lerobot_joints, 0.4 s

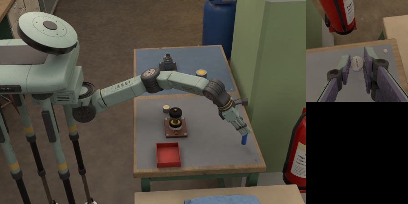R joints -12 110 82 58 102 81 -43, 954 -215 111, 58 -4 -81, -8 -100 -1, 21. Torso joints 552. Base. Camera 611 -1439 1196, -3 79 -61, 100 1 -3
{"j1.pos": -11.6, "j2.pos": 109.8, "j3.pos": 81.9, "j4.pos": 57.8, "j5.pos": 102.0, "j6.pos": 81.1, "j7.pos": -42.8, "grip.pos": 17, "t1.pos": 552.1, "forward.pos": 0.0, "left.pos": 0.0, "turn_left.pos": 0.0}

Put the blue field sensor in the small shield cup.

{"j1.pos": -27.9, "j2.pos": 111.3, "j3.pos": 76.6, "j4.pos": 76.1, "j5.pos": 100.3, "j6.pos": 85.9, "j7.pos": -51.7, "grip.pos": 10, "t1.pos": 551.5, "forward.pos": -0.2, "left.pos": 0.0, "turn_left.pos": 0.0}
